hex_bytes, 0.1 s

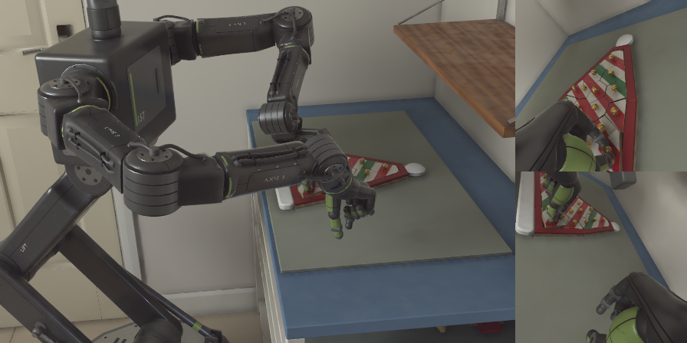R 139 681 1120, 0 100 0, 58 -1 81, 12, tips 15 28 124, 15 66 126, 7 43 74, -10 40 66, -22 39 59. L 88 711 1366, -1 100 -1, -57 -1 -82, 1, tips 17 -35 124, 16 -57 126, 6 -45 62, -10 -43 56, -22 -41 51. Base. Camera 757, -2 44 90, 100 4 0

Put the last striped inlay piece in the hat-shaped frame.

800800800800800800DF48008008008008008008008008008008008008008008007FF8027E3800800800FFF800800800800800800800800800800800800800800800800800800
